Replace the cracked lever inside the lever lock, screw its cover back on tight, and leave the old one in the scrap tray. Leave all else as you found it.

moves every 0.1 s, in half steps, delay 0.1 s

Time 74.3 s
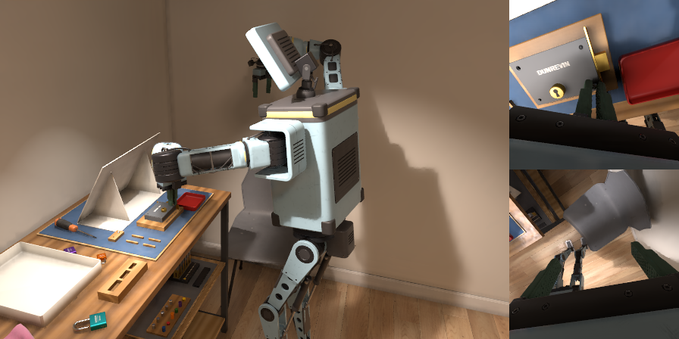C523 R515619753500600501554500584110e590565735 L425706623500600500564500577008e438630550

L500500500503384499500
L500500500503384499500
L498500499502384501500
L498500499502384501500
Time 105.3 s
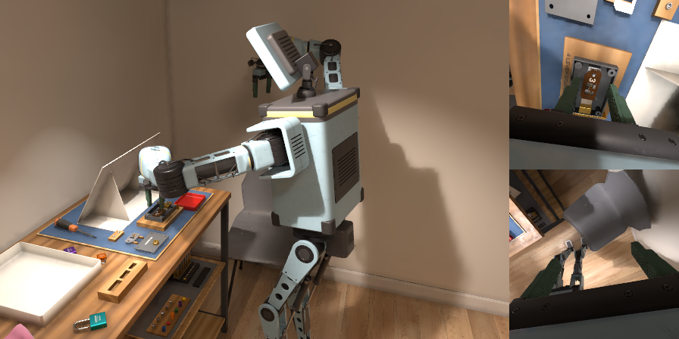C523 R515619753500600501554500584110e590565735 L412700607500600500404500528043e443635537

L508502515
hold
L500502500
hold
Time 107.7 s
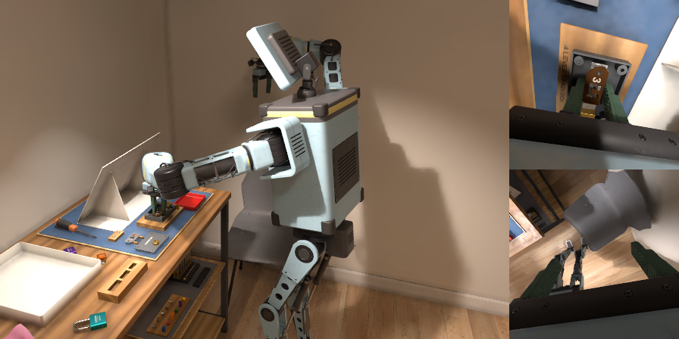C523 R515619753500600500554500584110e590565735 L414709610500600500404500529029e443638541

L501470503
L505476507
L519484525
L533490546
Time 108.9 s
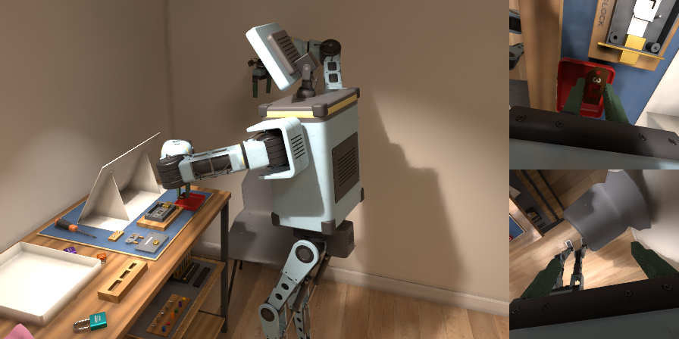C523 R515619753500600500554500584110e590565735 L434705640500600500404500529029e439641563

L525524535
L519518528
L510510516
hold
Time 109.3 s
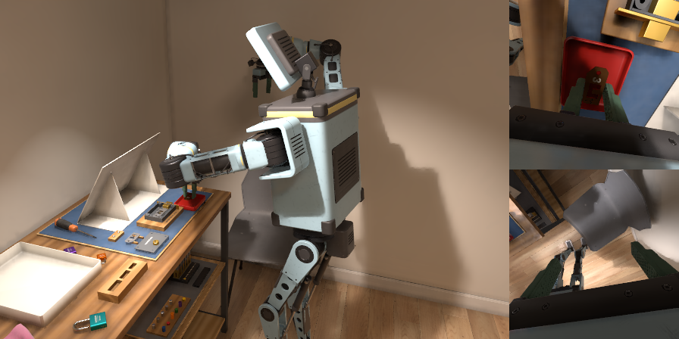C523 R515619753500600501554500584110e590565735 L438710647500600500404500529029e440644571

hold
hold
hold
L503504499
L504508497
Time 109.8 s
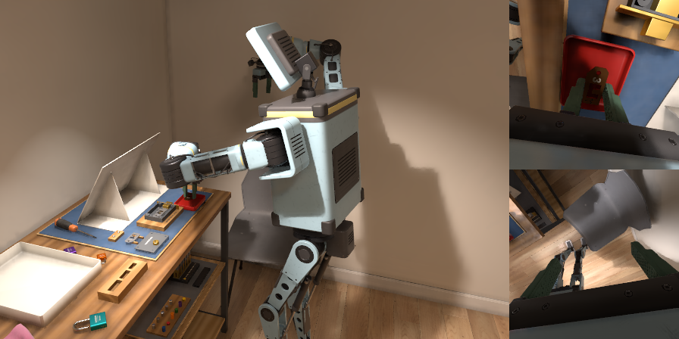C523 R515619753500600501554500584110e590565735 L438710647500600500404500529029e440644571

L503510495
L502510496
L501510498
L501510498
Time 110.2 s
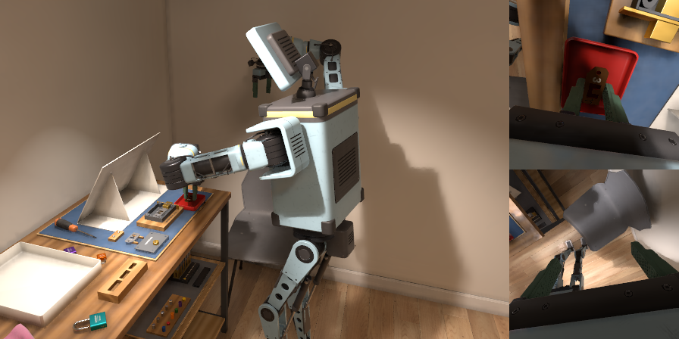C523 R515619753500600501554500584110e590565735 L439712646500600500404500529029e441645571

L501510498
L500510500
L500510500
L502510501
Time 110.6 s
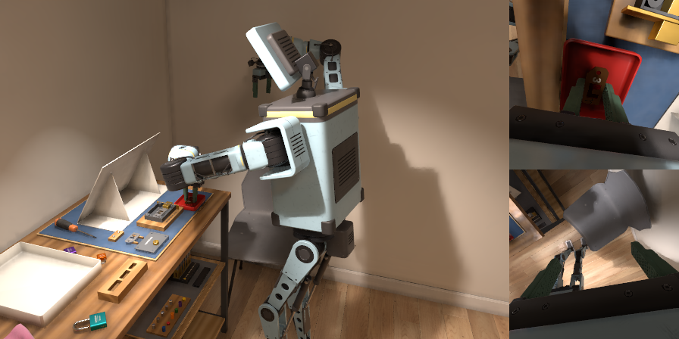C523 R515619753500600501554500584110e590565735 L439714646500600500404500529029e441646571

L500510500
L500510500
hold
hold
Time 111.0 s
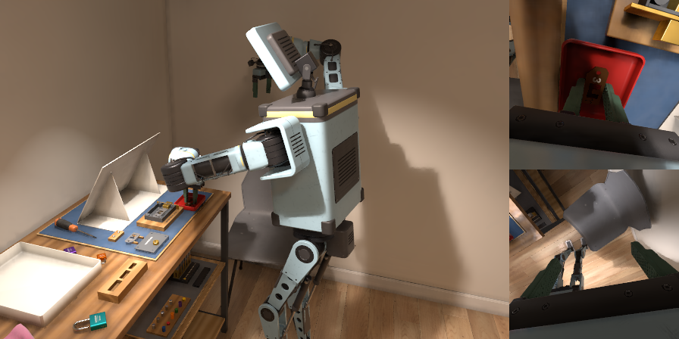C523 R515619753500600501554500584110e590565735 L439716646500600500404500529029e441647571

L500500500
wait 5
L500500500500500500511
hold
hold
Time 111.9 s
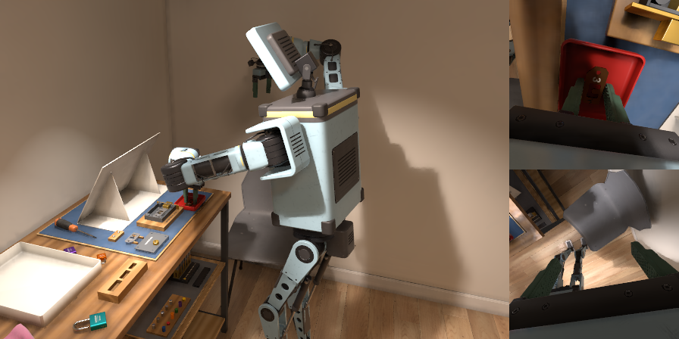C523 R515619753500600501554500584110e590565735 L439716646500600500404500529039e441647571

hold
L500490500
L500474500
L500460500500502500500
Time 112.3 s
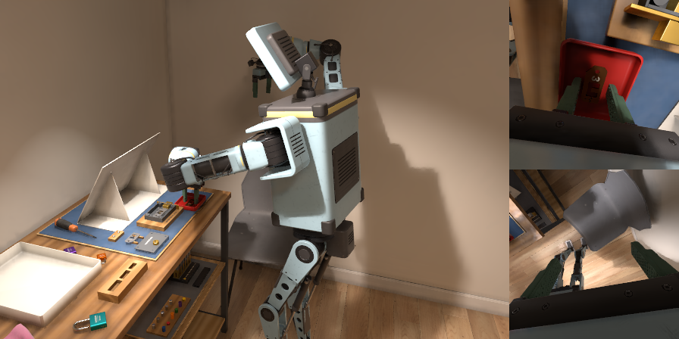C523 R515619753500600500554500584110e590565735 L439715646500600500404500529040e441647571

L498456499499504502500
L492448498499508502500
L484432496500518504500
L477416493501528507500
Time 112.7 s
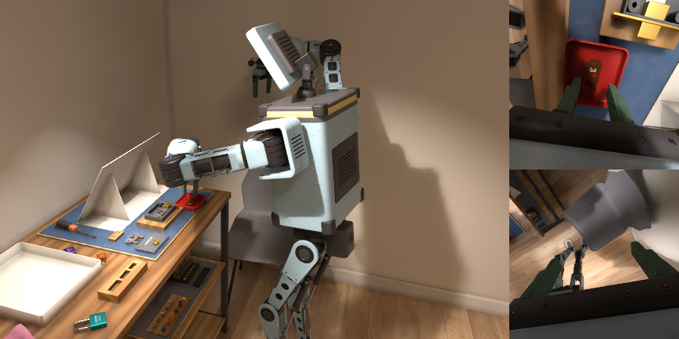C523 R515619753500600500554500584110e590565735 L438704646499600500406499534040e440642570

L472404493500534509500
L469398491498534508500
L468396493497536510500
L463400493497536510500
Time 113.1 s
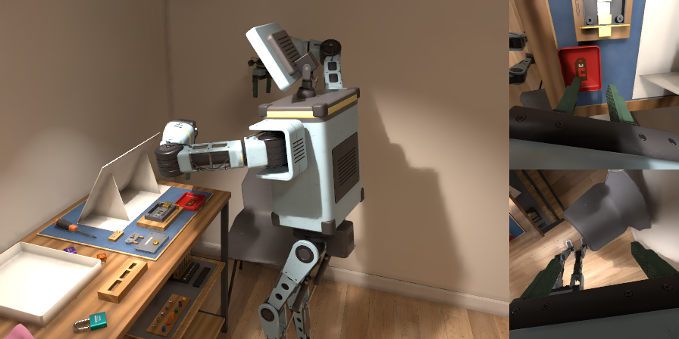C523 R515619753500600500554500584110e590565735 L432682644492600502418493557040e437631567

L456404493497534510500
L449410494497532510500
L443414498497532510500
L436418499497532510500
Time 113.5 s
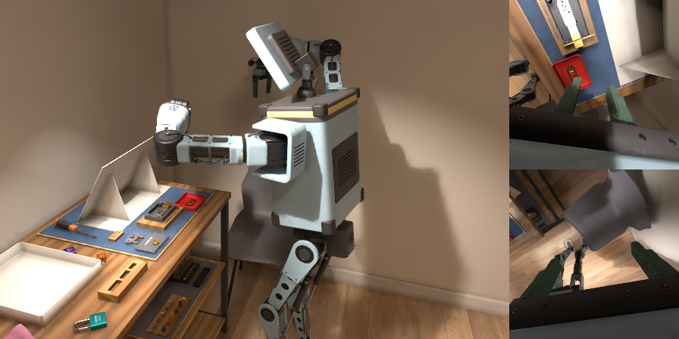C523 R515619753500600500554500584110e590565735 L421661643486599504437488576040e436620566

L429424498495532509500
L422428498495530509503
L414432501495528509500
L411436502495526511500
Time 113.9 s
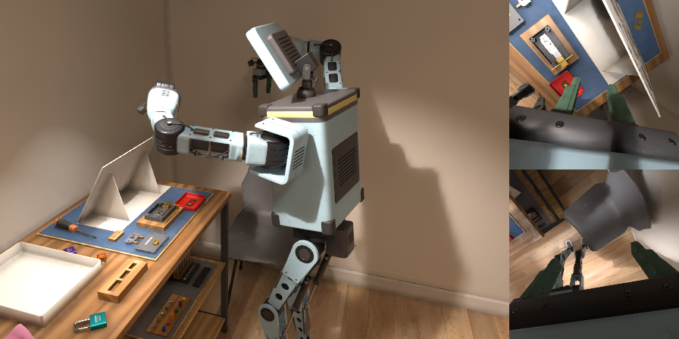C523 R515619753500600501554500584110e590565735 L405645642481598506457486589043e437612568

L412442500495526511500
L423450501495522509500
L444464500496516507500
L466478501497510505500
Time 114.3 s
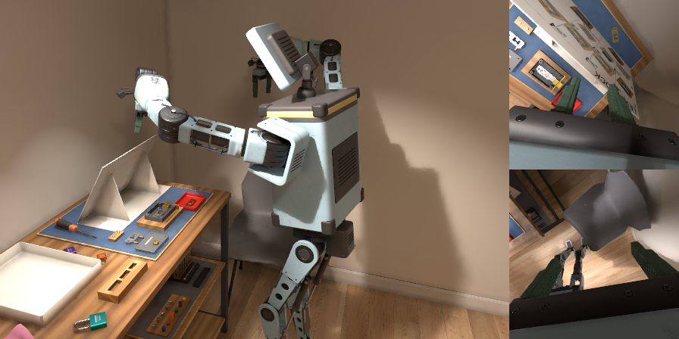C523 R515619753500600501554500584110e590565735 L387633642477597507475487596043e438604576

hold
L497500501
hold
hold
hold
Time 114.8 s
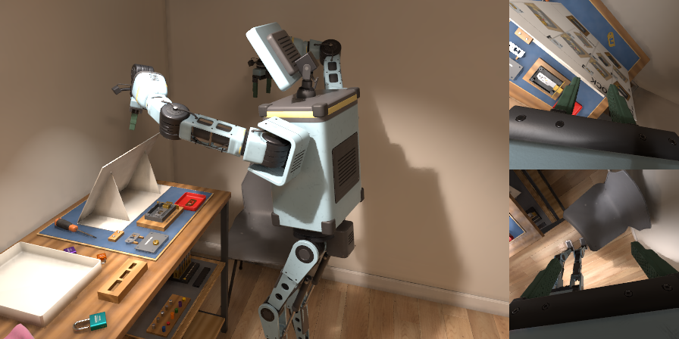C523 R515619753500600501554500584110e590565735 L384631642475597507478488597043e439602579

L501500503 B500502500
L504500506 B500504499
L505500507 B500506499
L507500508 B500507499
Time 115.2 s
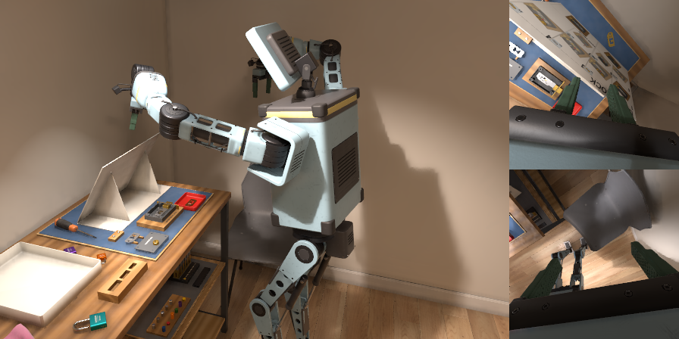C523 R515619752500600500554500584110e590565734 L384631643475597507478488597043e439602579

L509500513 B499509499
L510500516 B499511499
L512500515 B499512498
L512500515502498501500 B500513498
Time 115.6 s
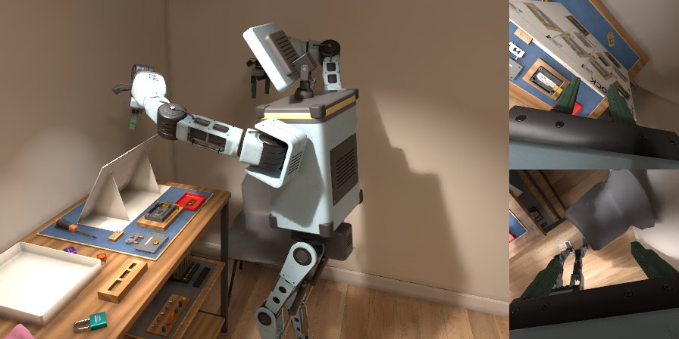C523 R513619748500600500554500584110e588565731 L384631643475597507478488597043e437602577

L512502520 B500514498
L513502522 B499515498
L516500522 B499516498
L517498520 B499516498
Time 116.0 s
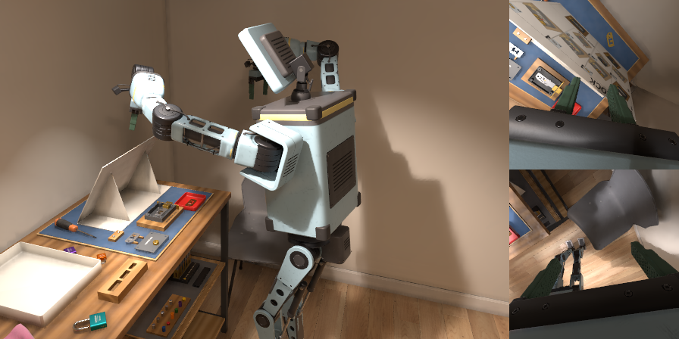C523 R510619743500600500555500584110e586565725 L384631643475596507478487597043e434602575

L515500519 B499516498
L514502521500498500500 B499515498
L514500521 B500514498
L512498520 B500514498
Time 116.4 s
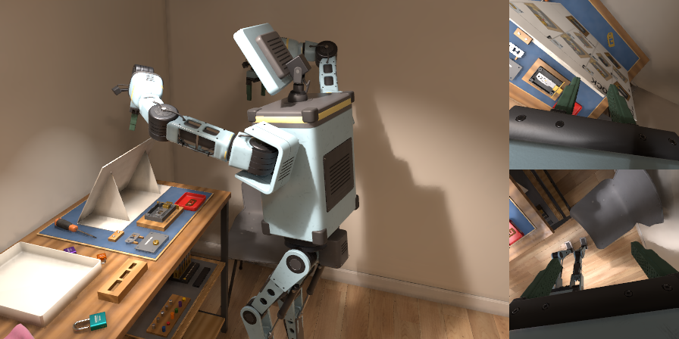C523 R508619737500600501555500583110e583565719 L384631642475596507478487597043e431601573

L512500520 B500513498
L511500514 B499511498
L510500512 B499510499
L510500512500498500500 B500509499
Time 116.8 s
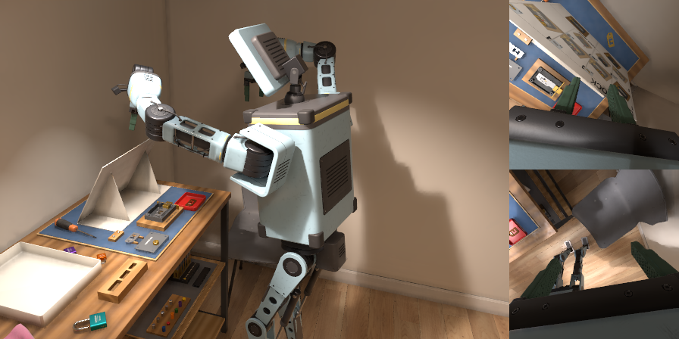C523 R505619733500600501556500583110e581565714 L384631642475596507479487597043e429601572

L506500510 B500507499
L503500508 B500504499
B500502500
L503498504
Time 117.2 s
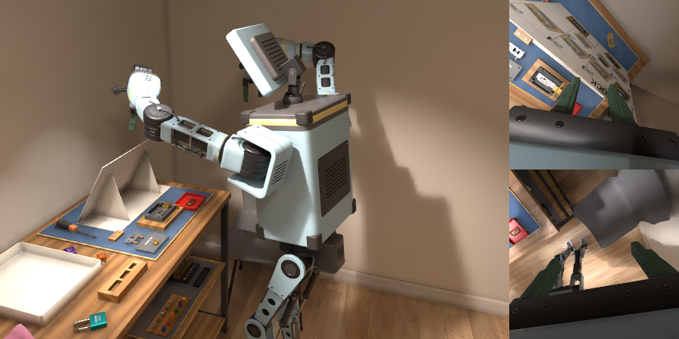C523 R504619730500600501556500583110e579565711 L384631642475597507478487597043e428601572

L502500501 B500501499
L500500496 B500501497
L497500492 B500501496
L498500490500498500500 B500501495
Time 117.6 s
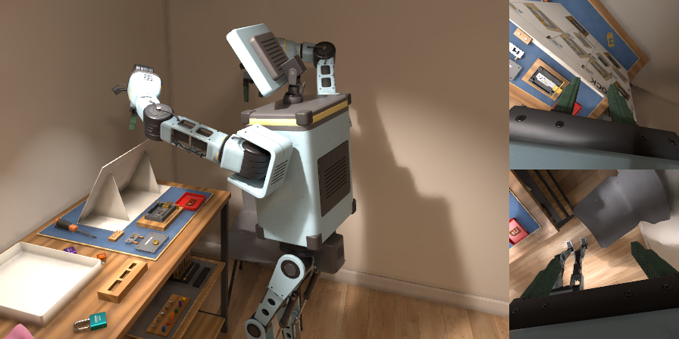C523 R505619731500600501557500582110e580565711 L384631642475596507478487597043e428601572

L499500488500496500500 B500501494
L498502486 B500501492
L496502482500496500500 B501501491
L495500479 B501502490
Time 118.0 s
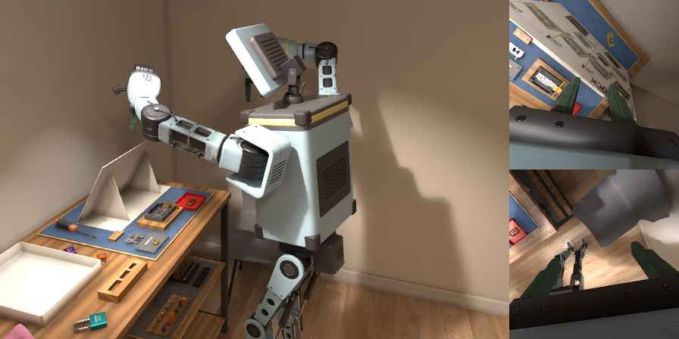C523 R508619731500600500558500581110e582565710 L385631642475596507478487597043e426601571

L496500478500496500500 B501503488
L495500475501494498500 B500503487
L494500472501494498500 B500502486
L496500469500494500500 B501502485
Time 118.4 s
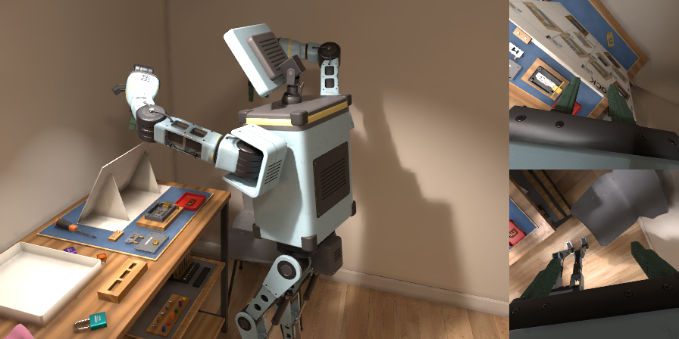C523 R512619731500600500561500579110e585565708 L384631642475597508478487597043e423602570

L496502469500494500500 B501503483
L492502467500494500500 B501503482
L491502464500492500500 B501503482
L492500462500492500500 B501504481
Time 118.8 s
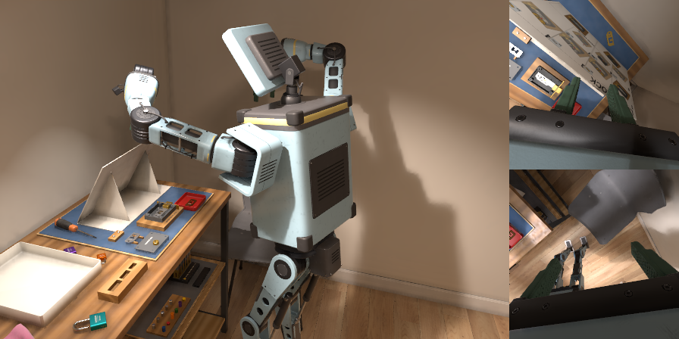C523 R518619732500600500565500576110e590565705 L384631643475596508479487597043e418603569

L493500461498492499500 B501504480
L491500460498492499500 B501504479
L491500460500492500500 B501504479
L492500458500490500500 B501504478
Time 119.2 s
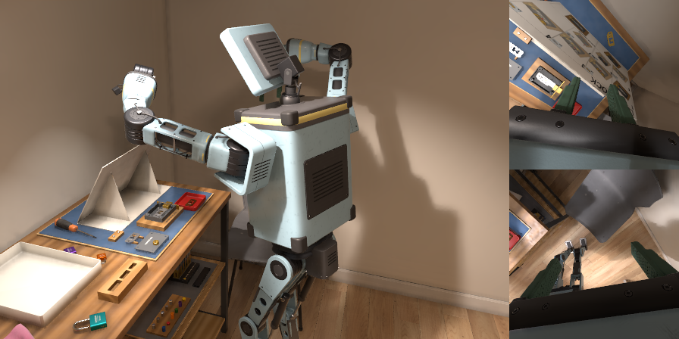C523 R526619732500600500570500571110e595565700 L384631643475597507479487597043e413603568

L491502455500490500500 B501504477
L491500455501492498500 B502504477
L491500455501492498500 B502504477
L491502455500490500500 B501504476
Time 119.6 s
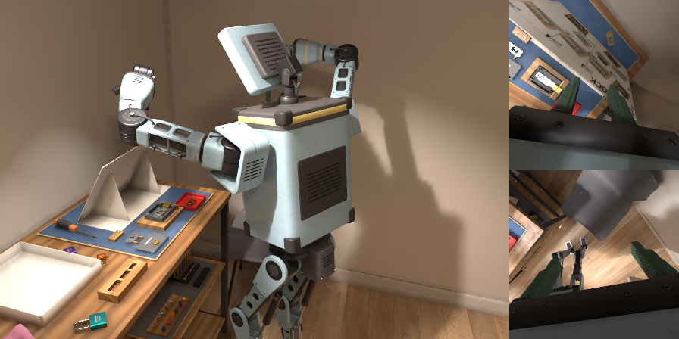C523 R534619732500600501575500566110e601565696 L384631643475597508479487597043e408604568

L491502455500490500500 B501504476
L492500453500490500500 B501504476
L492500453500490500500 B501504476
L491502453498492499500 B501504475
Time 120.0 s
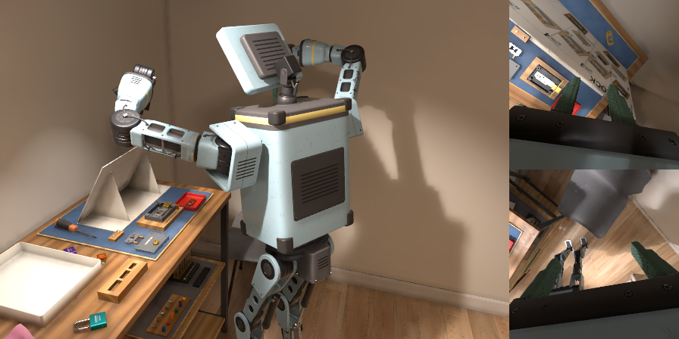C523 R543619731500600501580500561110e607565690 L385631643475596508478487597043e403605568

L490500454498492499500 B502505476
L491500455500490500500 B502505476
L491500455501490498500 B501504476
L491502455501490498500 B501504477
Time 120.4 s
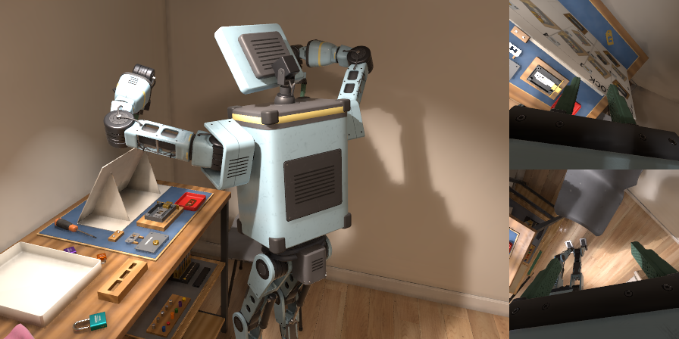C523 R551619730500600500584500554110e612565683 L385631644475596507479487597043e398607569

L493500456500492500500 B501504478
L491500457500492500500 B501504478
L490500459500492500500 B501504478
L491500460498492499500 B501504479
